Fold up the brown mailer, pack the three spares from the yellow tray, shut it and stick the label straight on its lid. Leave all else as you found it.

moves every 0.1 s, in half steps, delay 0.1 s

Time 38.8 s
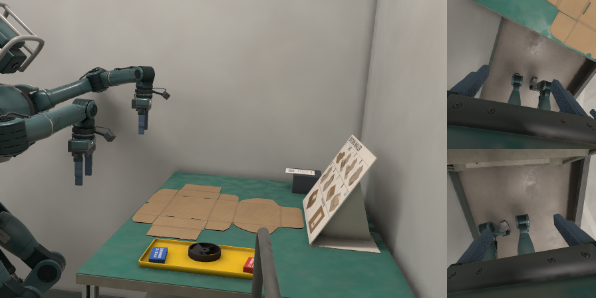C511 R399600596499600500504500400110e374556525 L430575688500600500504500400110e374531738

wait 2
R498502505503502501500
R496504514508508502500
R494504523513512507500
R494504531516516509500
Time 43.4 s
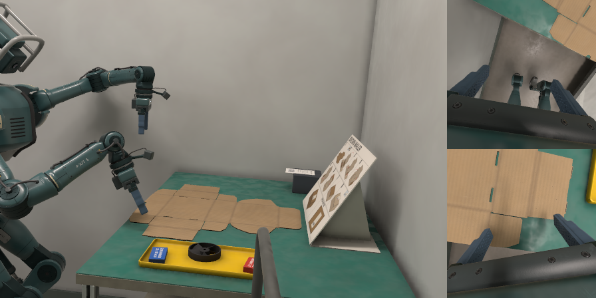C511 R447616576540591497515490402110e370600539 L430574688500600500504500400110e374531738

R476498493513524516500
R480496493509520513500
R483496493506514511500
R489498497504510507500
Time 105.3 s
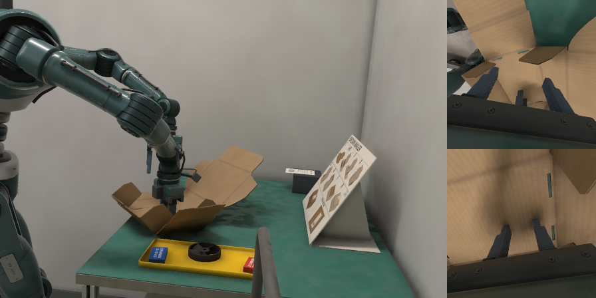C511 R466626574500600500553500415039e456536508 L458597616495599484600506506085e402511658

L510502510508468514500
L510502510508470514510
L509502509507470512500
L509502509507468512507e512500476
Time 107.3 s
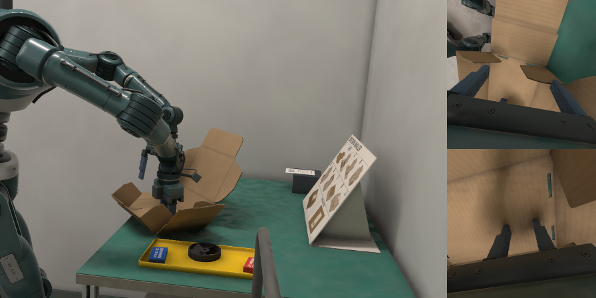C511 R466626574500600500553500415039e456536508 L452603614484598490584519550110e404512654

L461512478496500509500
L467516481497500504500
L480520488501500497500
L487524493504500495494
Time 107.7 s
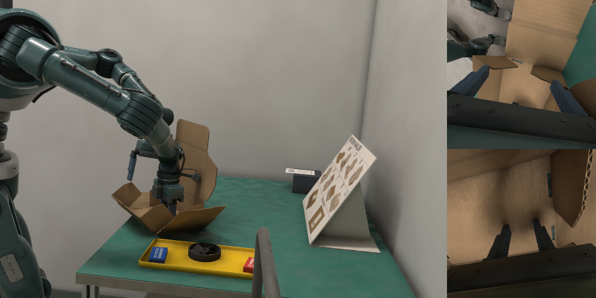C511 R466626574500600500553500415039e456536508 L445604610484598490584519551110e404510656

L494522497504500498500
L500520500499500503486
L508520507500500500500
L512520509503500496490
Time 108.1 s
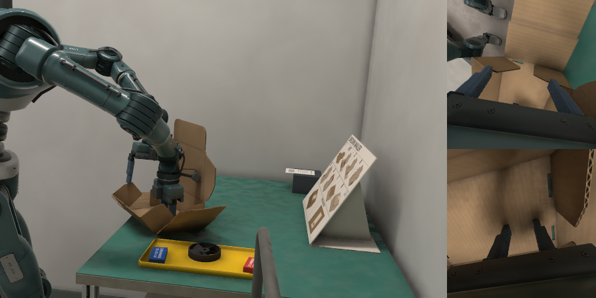C511 R466626574500600500553500415039e456536508 L445605610487599492585516551094e404510655

L515520510
R499518498 L514520509504500495491e502498492
R499500498 L517518511509500486500
R499474498 L519516510512500480500
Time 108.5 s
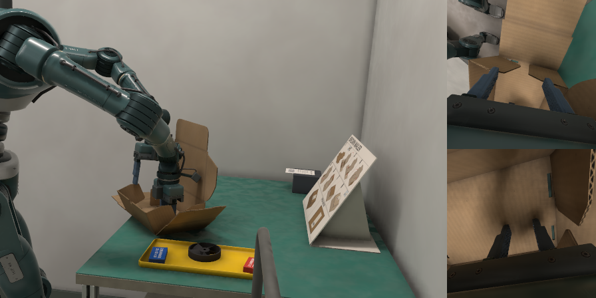C511 R466626574500600500553500415039e456536508 L448606611491599494585510551074e404508654

R500432500 L521516505511502483500
R504406495503500501496 L518516495509502486500
R516410475513500502500 L515516490505500493500
R527422454522502504494 L509516484502500499497
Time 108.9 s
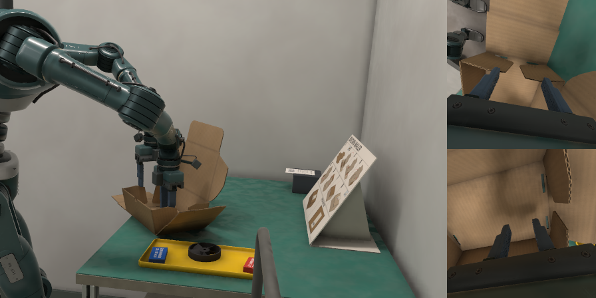C511 R467610573500600502553502415035e457528499 L452606612504600502586496551075e406506651

R536432440528502505500e474454396 L503514489
R542440434532504505493e463456397
R543452436532508505500
R542464439530512509494
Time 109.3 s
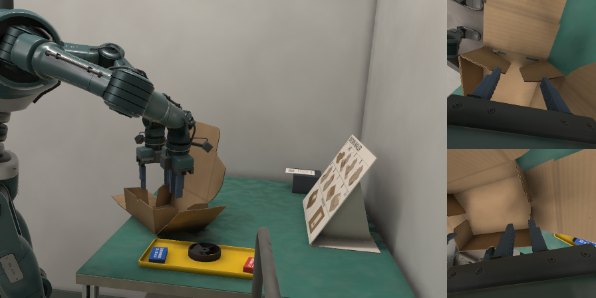C511 R475596559497597525550523416022e450519476 L453606610504600502586495551071e406507650

R541478446528518510500
R540488451526522511494
R539496454524522512500
R540502456523524513497
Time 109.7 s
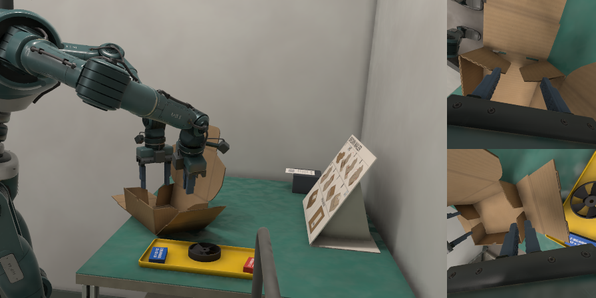C511 R484591548495589545535544417010e442517466 L453606610504600502586495551071e406507650

R539504459523526513500
R537508460523526513495
R538524461519522515500
R540544465518518517500
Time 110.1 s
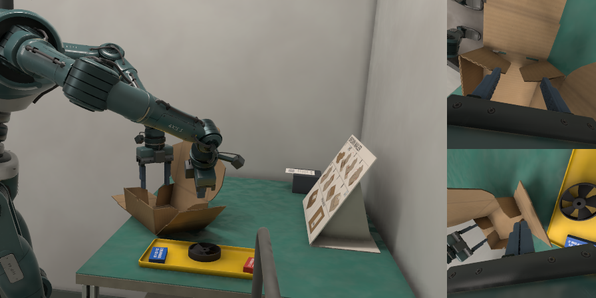C511 R493592538496579561514561422000e440519464 L453606610504600502586495551071e406507650

R535566477518514520500
R528576489516508521500
R514558513512504518500
R501530531509502513500
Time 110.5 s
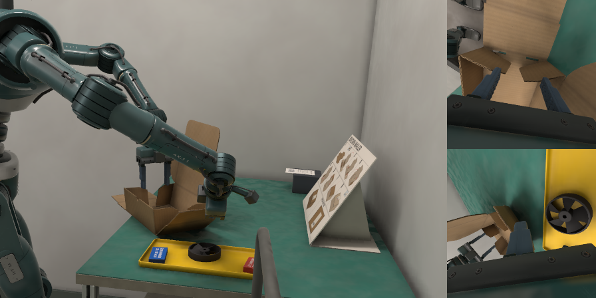C511 R500606535490570571497571430000e444531475 L453606610504600502586495551071e406507650

R499512523506500506500
R499504507
hold
hold
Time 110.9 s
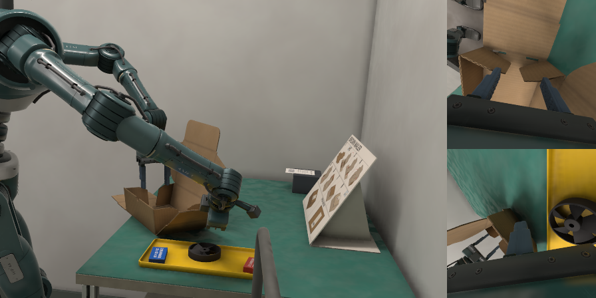C511 R499608538487566574494574433000e445533477 L453606610504600502586495551071e406507650

hold
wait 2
R500500500
Re502492499
hold
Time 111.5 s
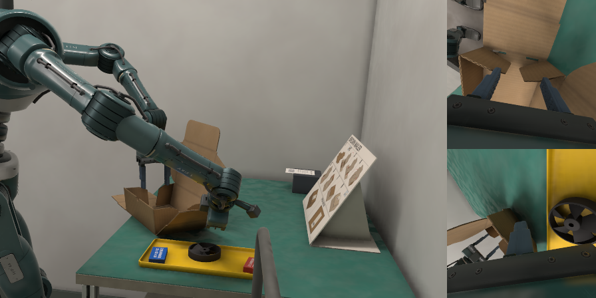C511 R499608538487567573494573432000e445532477 L453606610504600502586495551071e406507650

hold
hold
R504498503500500500511
R506492508501498502526
R503484519503498501500
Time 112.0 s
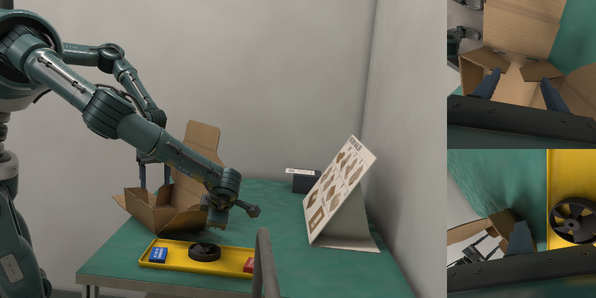C511 R500608539487567574494573432004e446532478 L453606610504600502586495551071e406507650

R498476526504496498532 L498510501500500500493
R487468534505494497500 L498512501
R476462545505494497528 L498514501500500500487
R466466559509492500500 L499514503
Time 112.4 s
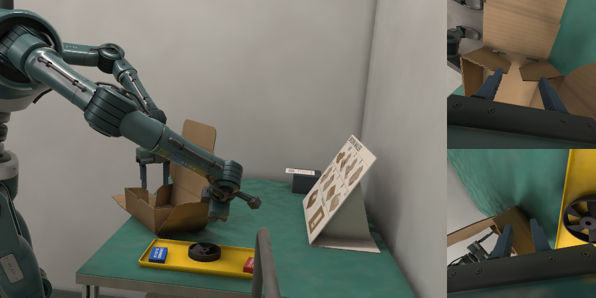C511 R498602545485564575497576435040e446530476 L453607610505600502586495551060e406507650

R461476571513490500519 L499512503502500499500
R457492576514488497500e504510512
R457504576514486492505e504514516
R464512565507486483500
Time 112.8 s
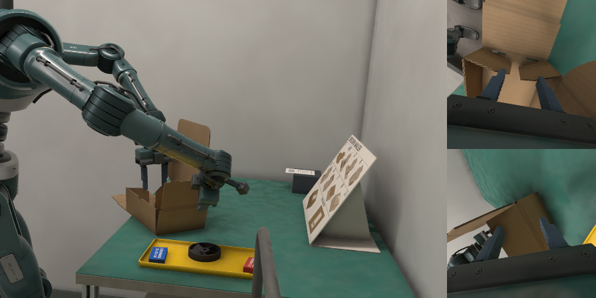C511 R489597561480558579504581442067e446532478 L453607610506600503586494551055e406507650

R470518550497490474500
R479520534491492471500
R485522522486494469500
R490522515483496468500
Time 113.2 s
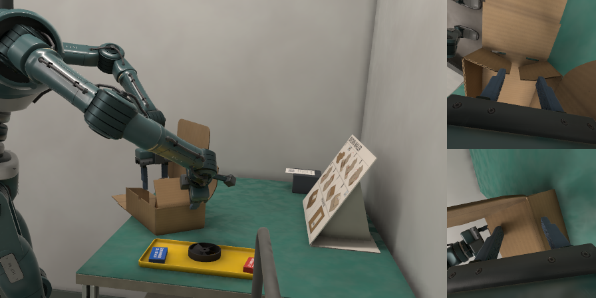C511 R483601571486563577524577441068e446532478 L453607610506600503586494551055e406507650

R492520511481498469500
R495518507478500471500
R497518506477502474500
R498520505476502477500e525468521
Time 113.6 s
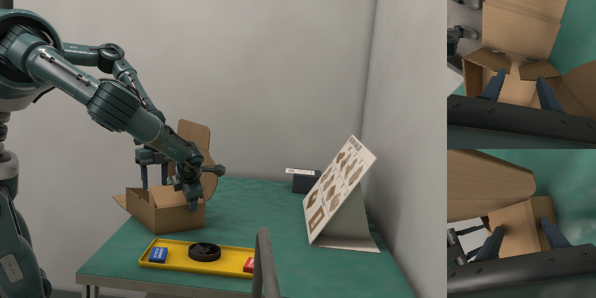C511 R481605573502575566540560431068e449526479 L453607610506600503586494551055e406507650

R497518504476502477497
R498518501475504475497
R500520500473504476496
R504522498472504477500
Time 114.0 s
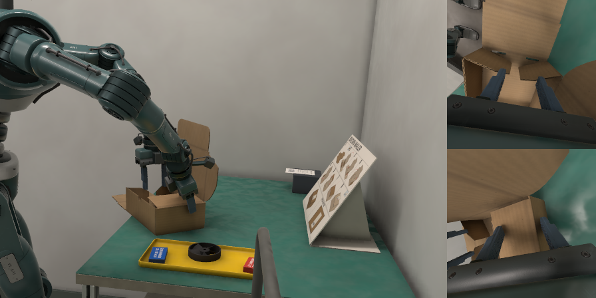C511 R481608573519584551548537421063e452525483 L453607610506600503586494551055e406507650

R505524497473502478493
R507522496473502480500
R504522495477502483491
R505524493479500486500e508512528
